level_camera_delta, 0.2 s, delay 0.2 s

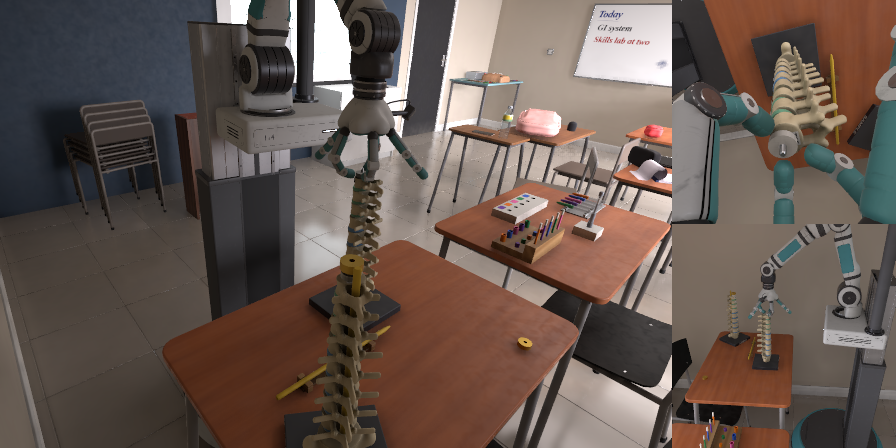R 65 257 739, 0 100 0, -41 0 -91, 36, tips 0 -26 133, 112 -36 130, 15 21 133, -15 21 133, -112 -37 130. Base. Camera 574, 2 44 90, 100 -5 0

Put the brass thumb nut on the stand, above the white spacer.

R500490500t500500500i501499499m500500500r500500500l500500500
